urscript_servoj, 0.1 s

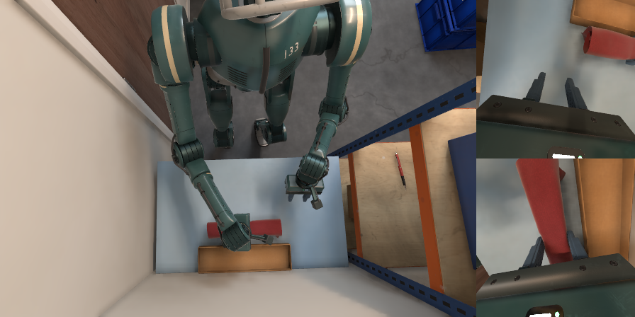R joints 44 3 -27 70 31 -103 -57, 545 -82 65, 1 17 -98, 100 -9 -1, 44. L joints 21 9 -29 114 10 -104 25, 462 104 94, 40 -6 -91, -14 -99 1, 40. Torso joints 429. Base. Camera 452 -107 1032, -16 3 -99, 12 99 1
servoj([0.7705, 0.0580, -0.4795, 1.2141, 0.5458, -1.8022, -0.9880]) # right
rq_move(153) # right
servoj([0.3604, 0.1578, -0.5042, 1.9840, 0.1723, -1.8231, 0.4429]) # left
rq_move(163) # left
set_torso([0.429])
set_base([0.000, 0.000, 0.0000])

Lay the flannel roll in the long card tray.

servoj([0.7703, 0.0583, -0.4791, 1.2153, 0.5462, -1.8035, -0.9873]) # right
rq_move(159) # right
